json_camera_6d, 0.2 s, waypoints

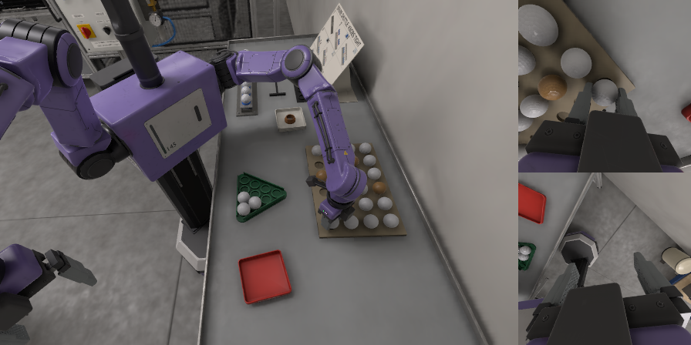R -312 201 376, 7 60 80, -66 62 -41, 94. L 221 146 754, 7 60 79, -79 52 -33, 41. Base. Camera 1623, -7 -60 -80
{"right": {"position": [-0.312, 0.201, 0.376], "rotation": [0.744, 0.502, -0.441, -0.665, 0.622, -0.414], "gripper": 0.094}, "left": {"position": [0.221, 0.146, 0.754], "rotation": [0.611, 0.604, -0.512, -0.788, 0.522, -0.326], "gripper": 0.041}, "base": [0.000, 0.000, 0.000]}

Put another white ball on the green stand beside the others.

{"right": {"position": [-0.313, 0.200, 0.376], "rotation": [0.744, 0.502, -0.441, -0.665, 0.622, -0.414], "gripper": 0.094}, "left": {"position": [0.212, 0.121, 0.728], "rotation": [0.532, 0.651, -0.541, -0.844, 0.461, -0.275], "gripper": 0.031}, "base": [0.000, 0.000, 0.000]}
